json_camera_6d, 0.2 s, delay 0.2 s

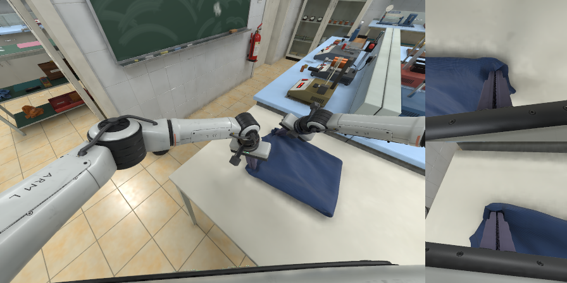R 338 -43 721, -6 9 99, 81 59 -1, 3. L 169 100 597, 30 55 78, -85 -21 48, 3. Base. Head -3 48. Camera 1333, 0 -67 -74
{"right": {"position": [0.338, -0.043, 0.721], "rotation": [0.590, -0.800, 0.107, 0.805, 0.593, -0.010], "gripper": 0.003}, "left": {"position": [0.169, 0.100, 0.597], "rotation": [-0.425, 0.808, -0.408, -0.855, -0.209, 0.475], "gripper": 0.003}, "base": [0.000, 0.000, 0.000], "head": [-0.054, 0.837]}

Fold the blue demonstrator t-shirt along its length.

{"right": {"position": [0.307, -0.061, 0.742], "rotation": [0.591, -0.800, 0.109, 0.805, 0.593, -0.010], "gripper": 0.006}, "left": {"position": [0.140, 0.081, 0.616], "rotation": [-0.412, 0.809, -0.420, -0.868, -0.207, 0.451], "gripper": 0.005}, "base": [0.000, 0.000, 0.000], "head": [-0.054, 0.838]}
